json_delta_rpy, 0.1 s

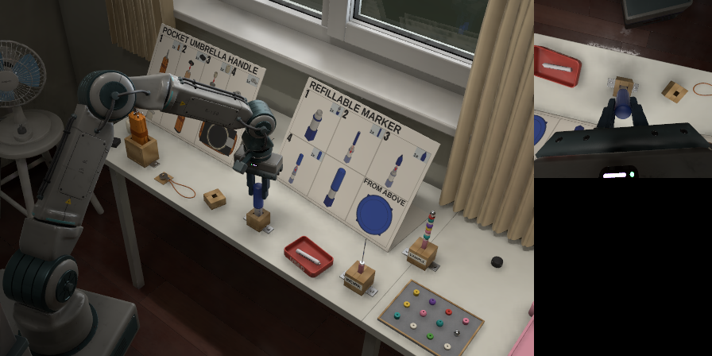R 538 -295 824, 1 0 -100, 11 99 0, 25. Camera -590 -659 1887, 73 22 -65, 29 -96 0

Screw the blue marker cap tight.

{"arm": {"grip": 0.19}}
